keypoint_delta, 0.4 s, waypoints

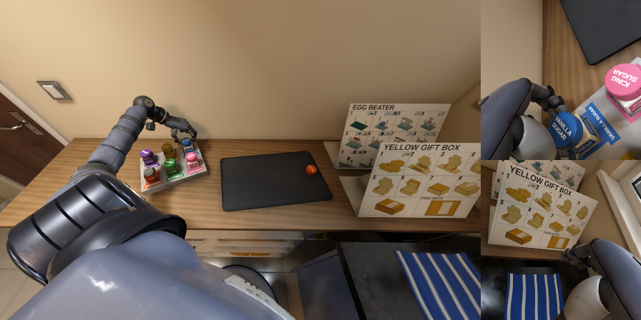R 499 263 -13, 0 100 0, 55 0 83, 96, tips 15 -12 123, 21 106 124, 4 106 125, -13 107 122, -28 104 102. L -261 532 558, -1 100 0, -96 -1 -27, 46, tips 15 -15 124, 24 -76 126, 6 -77 126, -10 -43 56, -22 -41 51. Base. Head 34 50. Camera 633, 0 77 64, 100 0 0

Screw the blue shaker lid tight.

R500499499500501500500501500 L502500500527500456473500544t500502500i500496500m500498500r500502508l501502505 E500500
